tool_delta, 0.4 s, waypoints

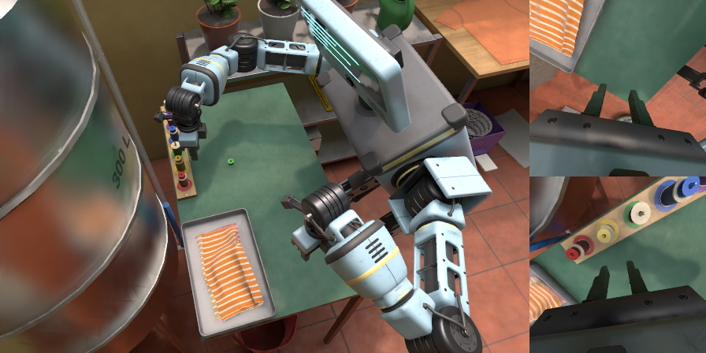R -210 890 702, 0 100 1, -2 -1 100, 32. L 118 819 351, 0 100 0, 80 0 60, 40. Base. Camera 983, 0 82 57, 100 0 0

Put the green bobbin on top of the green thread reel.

R399521538500500500500 L500500500 B500500500
